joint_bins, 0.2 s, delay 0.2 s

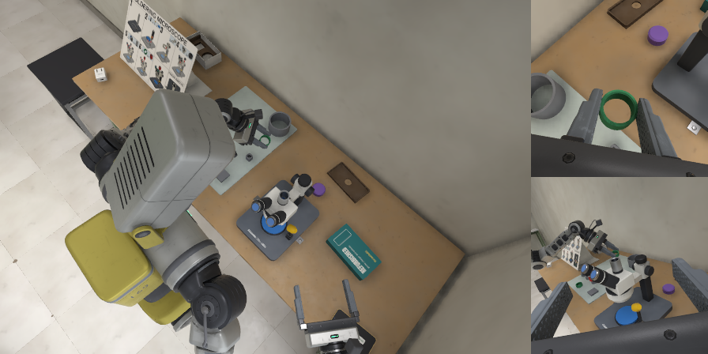R joints 122 140 -114 122 -29 73 -77, 253 -348 360, 55 83 -7, 83 -56 -1, 110. L joints 26 33 -28 112 -132 72 -20, 499 124 186, 50 -47 -73, -80 -56 -20, 37. Torso joints 455. Base. Camera 45 -296 1170, 33 28 -90, 75 -65 7

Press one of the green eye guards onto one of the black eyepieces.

128 128 128 128 128 128 128 255 146 121 116 138 137 147 122 64 128 128 128 128
